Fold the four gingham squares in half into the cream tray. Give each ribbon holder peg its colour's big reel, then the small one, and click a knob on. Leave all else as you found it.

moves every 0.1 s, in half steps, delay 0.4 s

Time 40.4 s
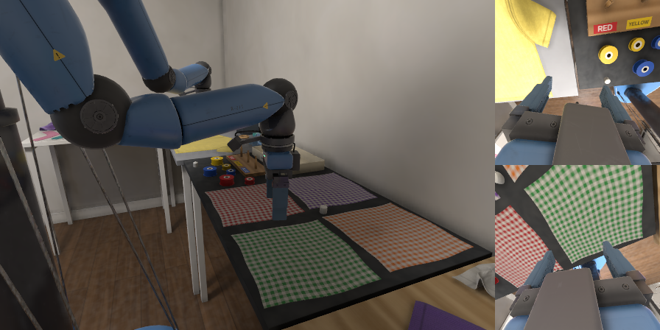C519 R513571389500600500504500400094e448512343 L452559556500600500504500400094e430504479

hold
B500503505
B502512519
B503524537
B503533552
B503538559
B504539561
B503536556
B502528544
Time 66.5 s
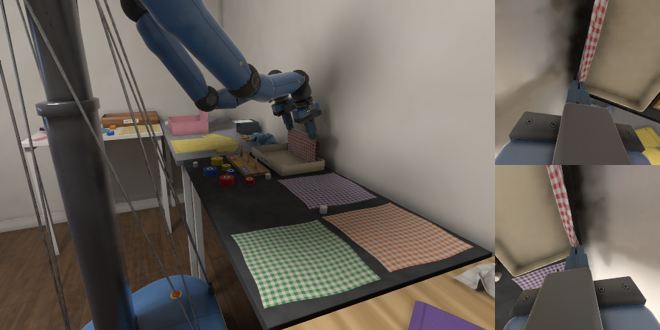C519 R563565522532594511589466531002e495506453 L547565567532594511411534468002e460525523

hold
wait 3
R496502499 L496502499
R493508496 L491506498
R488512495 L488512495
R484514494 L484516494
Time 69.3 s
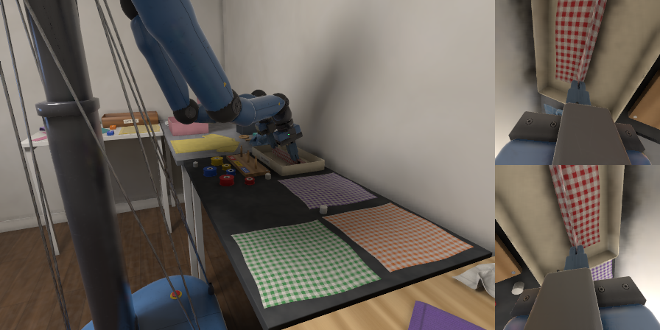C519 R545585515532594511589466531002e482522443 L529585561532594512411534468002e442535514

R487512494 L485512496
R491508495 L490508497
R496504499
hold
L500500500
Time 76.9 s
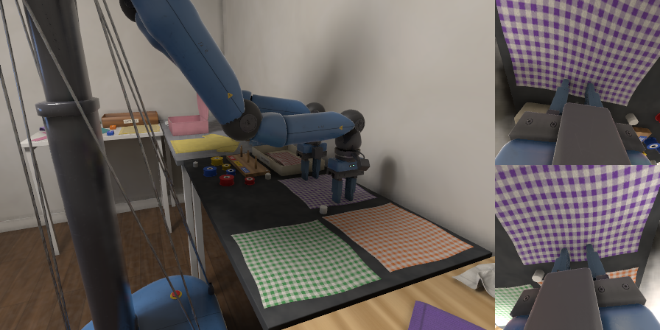C519 R569594442500600500594500534033e495527414 L554594488500600500406500466033e477516494

hold
hold
hold
R500506500502500501494 L502506501500500500494
hold
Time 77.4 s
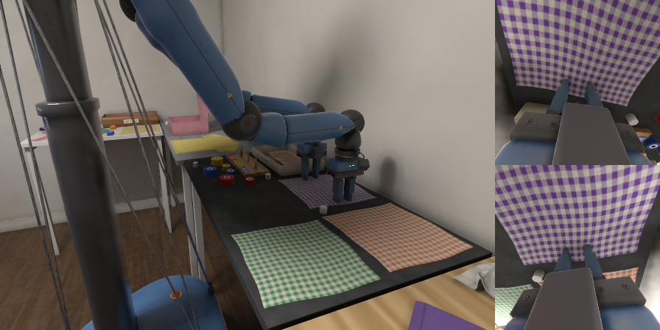C519 R569594442500600499594500534028e495527414 L554594488500600500406500466031e477516494

R502506501500500500500
R502506501500500500494 L500504500500500500494
hold
hold
R500506500500500500494 L502506501500500500494
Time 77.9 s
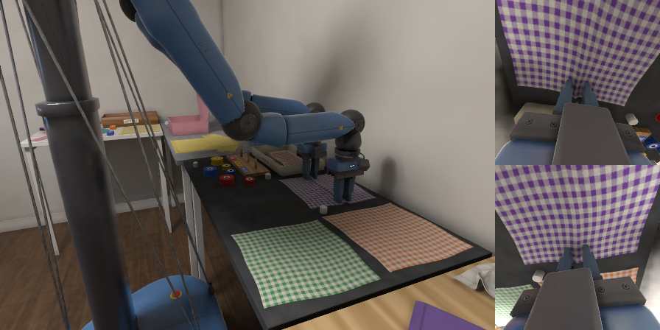C519 R569594442500600500594500534022e495527414 L554594488500600500406500466022e478516494

hold
hold
R500506500500500500496 L500504500499500502497
L500504500499500502496
L499504502500500500500
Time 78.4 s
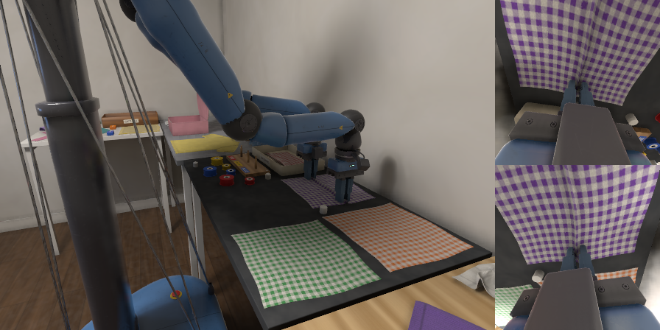C519 R569594442500600500594500534011e495527414 L555594488500600500406500466011e477516494

L499504502
hold
R500504500500500500495 L499504502500500500495
hold
hold
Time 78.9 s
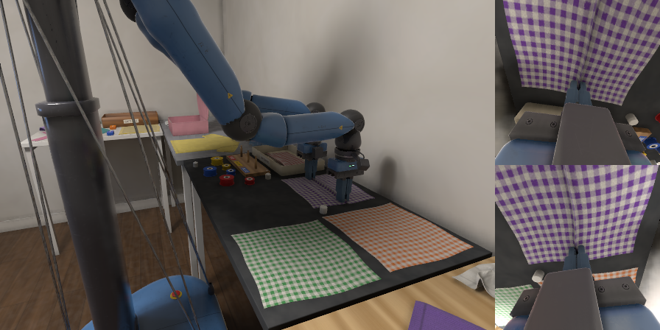C519 R569594442500600500594500534005e495527414 L555594488500600500406500466005e478516494

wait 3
R500498500 L499498502
R500492500 L499492502500500500500
R500482500501500498500 L500480500500500497500
R498472499503500497500 L498472499501500496500
R498466499501500496500 L497468500503500497500
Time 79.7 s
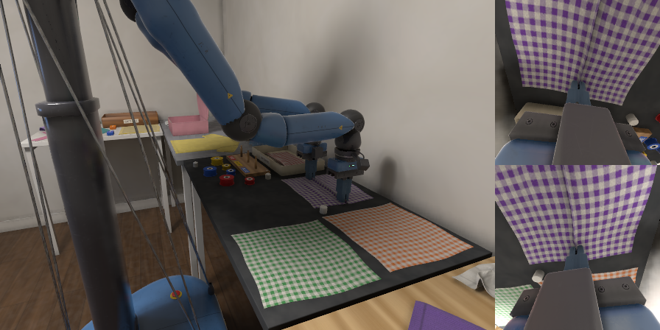C519 R569594442500600500594500534002e495527414 L555594488500600500406500466002e477516494

R500464500501500496500 L499464502503500497500
R500464500501500496500 L500464500503500497500
R500464500501500496500 L500464500501500496500
R500460500502500494500 L502460501502500491500
R500458500503500490500 L500458500503500490500
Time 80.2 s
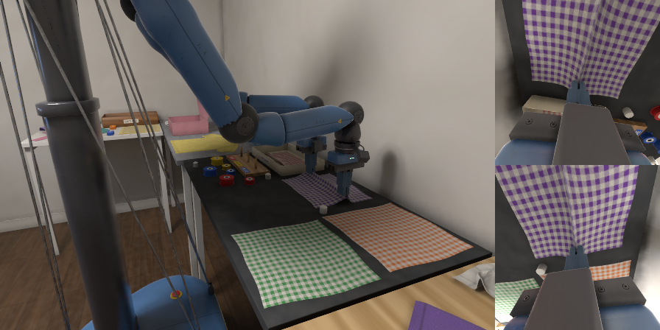C519 R569587442503600501594497534002e493529413 L554587488503600501406503467002e474519494

R500456500505500488500 L500458500506500489500
R500456500505500488500 L500456500505500488500
R501456498505500488500 L500454500505500488500
R502454501503500490500 L502454501505500488500
R503450505505500488500 L501452506505500488500
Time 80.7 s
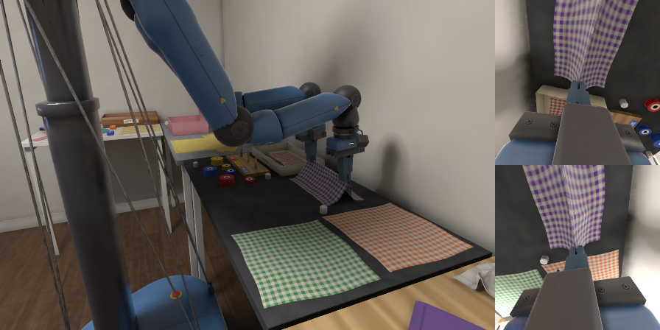C519 R569576442510599503594489534002e490530412 L555576488510599503406511467002e470522494

R504446511503500487500 L501446511505500488500
R505444519503500487500 L500444518505500488500
R506446528506500487500 L498446527506500487500
R503458534505500488500 L497460532505500488500
R501474537503500490500 L496474536503500490500
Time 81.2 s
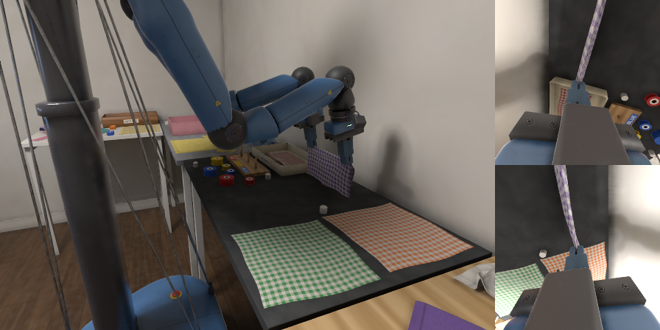C519 R570563443522597508592477533002e487532411 L555563489522597507408523468002e465525493

R499486543 L494486542
R495494547 L493494546
R492496553 L492496553
R490496559 L490498559
R488498565 L488498565
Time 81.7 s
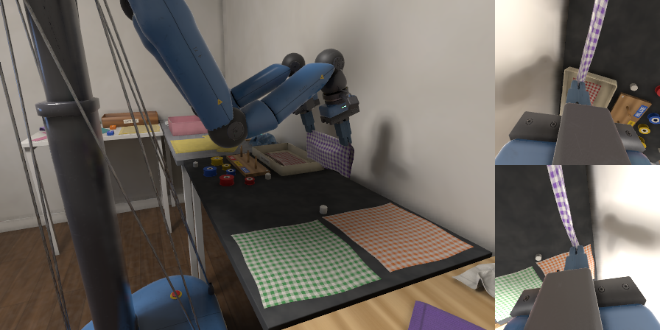C519 R570552452532594511589466532002e487531414 L554552497532594511411534469002e462527495

R487498567 L487498567
R487498567 L488498568
R487498567 L488498568
R490498566 L490498566
R491498565 L491500565
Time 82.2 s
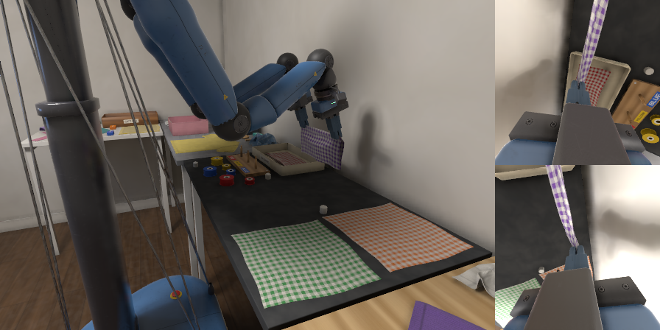C519 R568551468532594511589466532002e488529421 L552551514532594511411534469002e460528501

R491500565 L491500568
R491500568 L491500568
R491502570 L491502570
R491504570 L493504572
R491504570 L493504569
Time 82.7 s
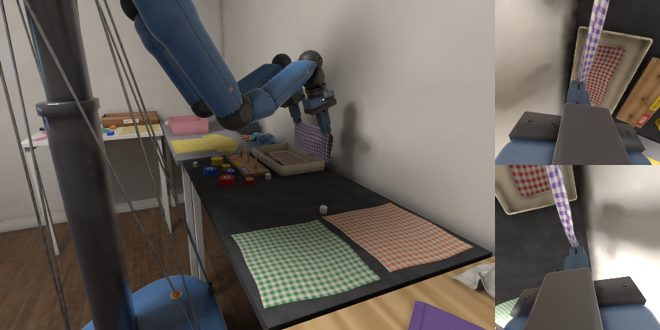C519 R565551487532594511589466532002e490525430 L549551532532594511411534469002e459528508

R492504566 L492506566
R493506559 L492506561
R494508552 L494508552
R497510539 L497510539
R499512530 L499512530
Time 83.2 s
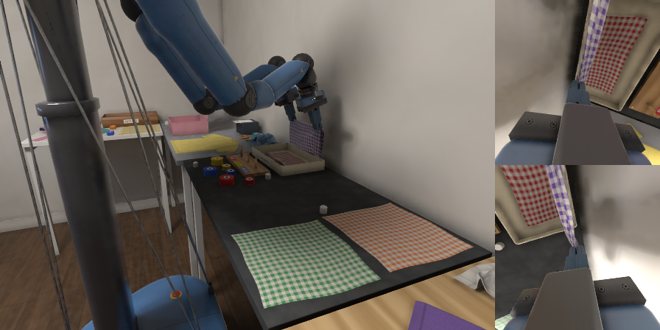C519 R563552506532594511589466532002e492517442 L547552552532594511411534469002e460527516

R499518523 L499518523
R500524518 L500524518
R501528514 L501530514
R502530510 L501530511
R501526506 L501526506
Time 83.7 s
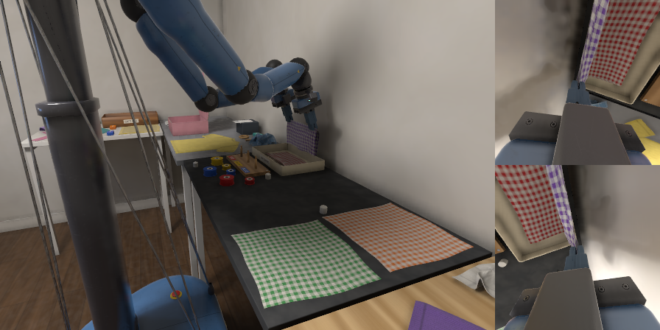C519 R562555518532594511589466532002e493510450 L546555564532594511411534469002e460525522

R500518503 L502518501
R500510500 L500510500
hold
hold
hold
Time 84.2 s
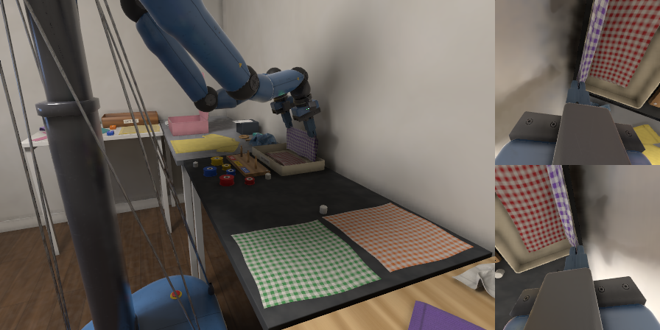C519 R562563522532594511589466532002e494507452 L546563567532594511411534469002e459525523

hold
hold
hold
R497502497 L497502497
R493508496 L493506496
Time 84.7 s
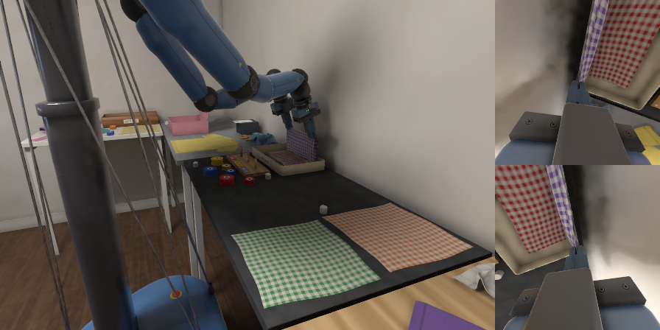C519 R562564522532594511589466532002e494507452 L546564567532594511411534469002e459525523

R488512495 L488512495
R485514496 L485516496
R482518493 L484518494
R482520493 L481518495
R482520493 L479518494
R481520492 L481520492
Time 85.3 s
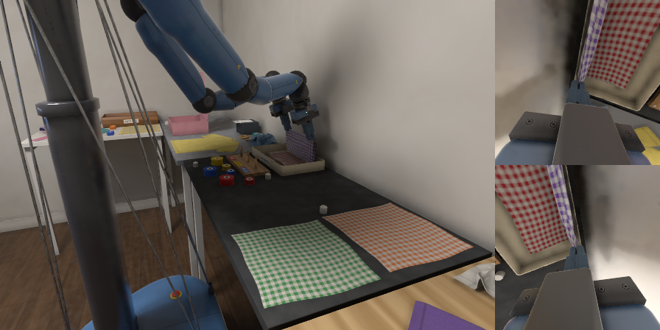C519 R560566521532594511589466532002e493509451 L545566566532594511411534469002e458527522

R481518492 L482520493
R481518495 L481518495
R481520495 L481520495
R481520492 L482520493
R482518493 L481520492
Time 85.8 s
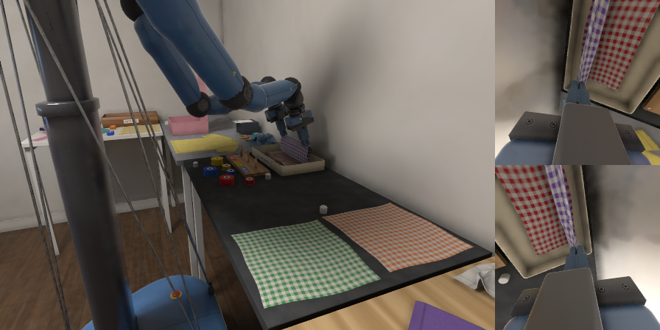C519 R555572519532594511589466532002e489514449 L539571564532594511411534469002e452530520

R482520493 L481518492
R481520492 L481518492
R481518492 L481518495
R479518494 L479520494
R481518495 L481520492
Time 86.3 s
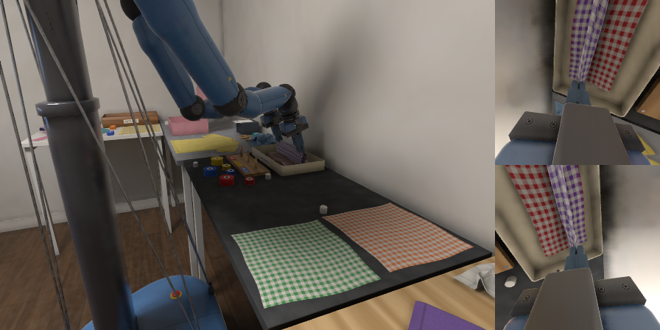C519 R550577517532594511589466532002e486518446 L534577563532594511411534469002e447533517

R481520492 L481518492
R481520492 L481518495
R481518492 L481518495
R479518494 L481518492
R481516495 L482516493
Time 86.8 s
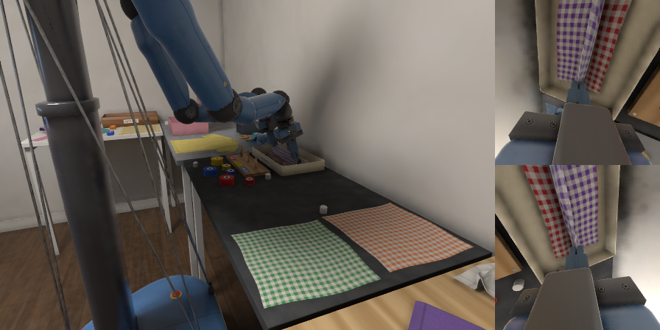C519 R545583515532594511589466532002e482521443 L529583561532594511411534469002e442535514

R484516494 L482516493
R487512494 L485512496
R490508497 L490508497
L494504498
R498502499
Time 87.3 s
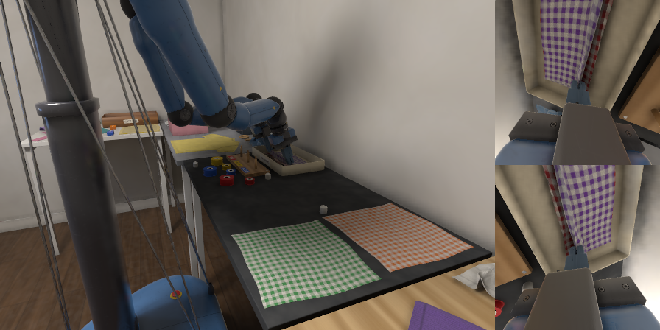C519 R539588514532594511589466532002e479525440 L524588559532594511411534469002e437537512

hold
hold
R500500500500500500518 L500500500500500500518
hold
R500498500
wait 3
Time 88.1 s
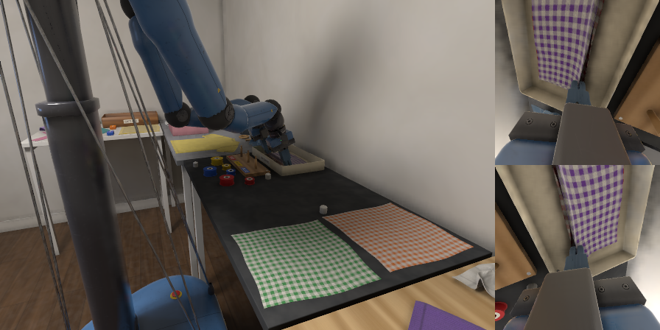C519 R538590513532594511589466532002e477526439 L522589558532594511411534469002e435537510

hold
R498500499
L498498499
R496498499 L496498499
R494498498 L494498498
R491496495 L493496496
R490494497 L490494497
R490492497 L488492495
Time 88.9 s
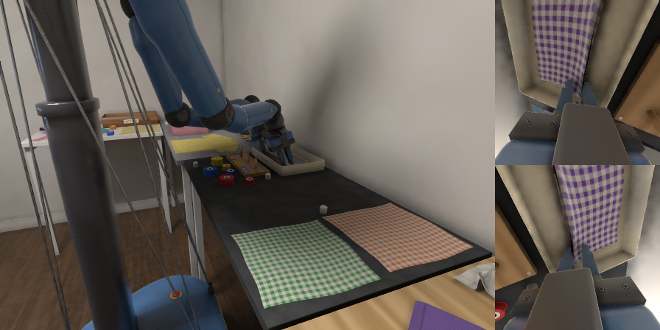C519 R538590513532594511589466532020e477526439 L522589558532594511411534469020e434538510

R488488495 L488490495
R488482495 L488482495
R488476495 L488474495
R490466497 L488466495
R493456496 L491458495
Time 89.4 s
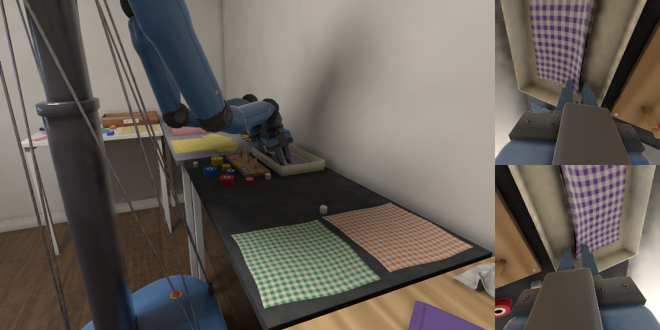C519 R535588512532594511589466532020e475527437 L519588558532594511411534469020e433538509

R498454493499500504500 L499454494499500504500
R504456493498500506500 L505456494499500507500
R507472495 L505472494
R503492500499500502500 L503490497499500502500
L500500500
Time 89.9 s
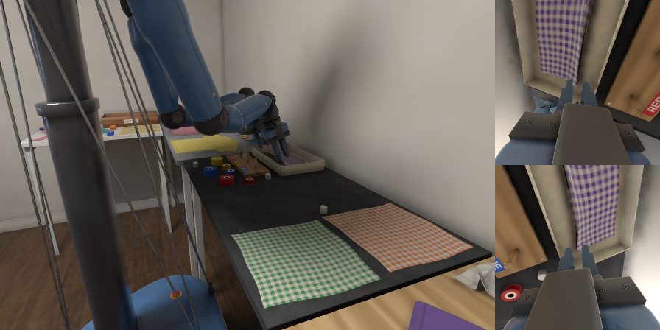C519 R532580511532594511588466532020e473529435 L516580556532594511411534469020e431539508

hold
R498498499 B500499500
B501492496
B501479490
B502465483
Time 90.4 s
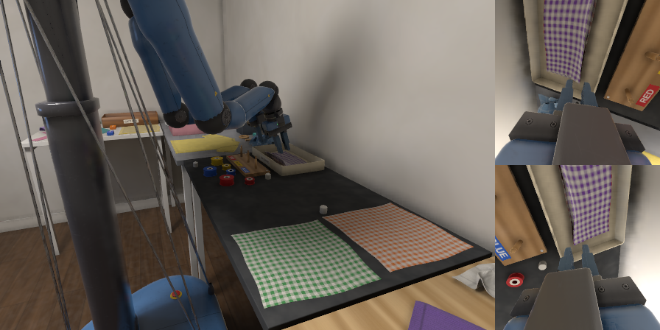C519 R533574510529595510589469532020e475528436 L517574555529595510410531468020e434538510

B503453478
B503445474
B503442473
B503444473
B503450476
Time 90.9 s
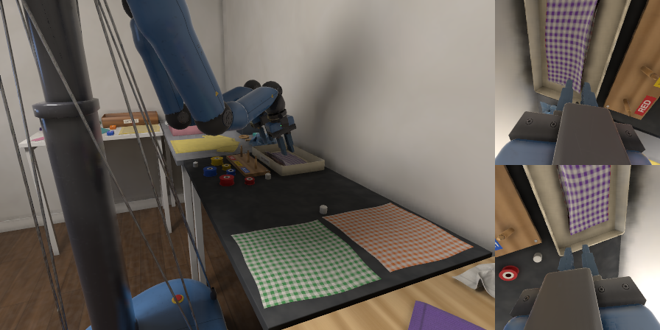C519 R538574500530595508590469530020e478528427 L523574546530595509409531471020e439538501

B502460480
B502472486
R498500506 B501486493
hold
hold
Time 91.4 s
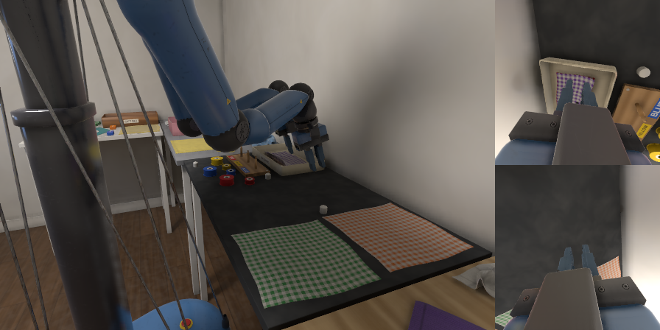C519 R555574456530595506593469520020e487528391 L545574504530595507407531480020e456538470

hold
hold
hold
hold
hold
